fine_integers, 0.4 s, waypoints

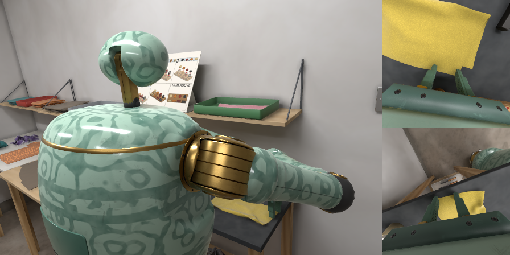R 496 -178 17, 0 0 -100, -99 14 0, 36. L 542 27 19, 0 1 -100, 0 100 1, 44. Base. Camera -308 -470 613, 74 61 -28, 61 -79 -9
49601,-17827,1738,20568,-23731,-60,3616,54170,2721,1862,-38,-31409,-119,4421,0,0,0

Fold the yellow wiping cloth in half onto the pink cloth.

49639,-17771,1299,20569,-23739,-47,3616,54135,2746,1467,-57,-31414,-119,4421,-1,-22,0
